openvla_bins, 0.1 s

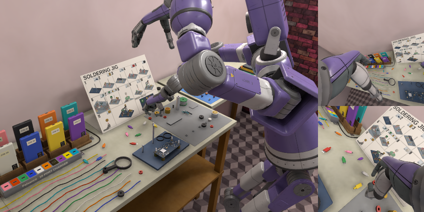R -30 52 1516, -3 85 52, -96 -16 22, 13, tips 17 27 106, 17 65 108, 6 44 73, -10 40 66. L -16 -206 984, -3 85 52, 98 12 -15, 96, tips 15 12 123, 21 -106 124, 4 -106 125, -13 -107 122. Base. Camera 877, 3 -85 -52

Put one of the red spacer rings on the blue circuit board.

125 127 136 128 124 125 33 128 128 128 128 128 128 128 128 128 128 128 129 128 128 128 128 128 128 255 128 128 128 128 128 128 128 128 128 128 128 128 128 128 128
